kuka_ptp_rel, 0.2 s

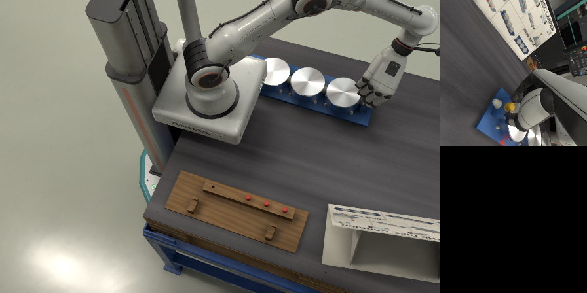R joints -32 47 82 -52 105 90, 523 214 240, -35 5 -93, -2 -100 -4, 20, tips 22 38 177, 22 97 178, 9 61 105, -14 57 94, -30 55 84. Torso joints 440. Base. Camera 505 -752 1748, -23 38 -90, 93 36 -9

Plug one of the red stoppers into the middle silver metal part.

PTP_REL {A1 0.14, A2 -1.47, A3 0.74, A4 -0.49, A5 0.90, A6 -0.76}
GRIP(15.1)
SET_thumb({thumb_x 0.0, thumb_y 1.2, thumb_z 0.0})
SET_index({index_x 0.2, index_y -0.6, index_z -0.6})
SET_middle({middle_x 0.4, middle_y 0.4, middle_z 0.0})
SET_ring({ring_x -0.9, ring_y 0.0, ring_z -0.1})
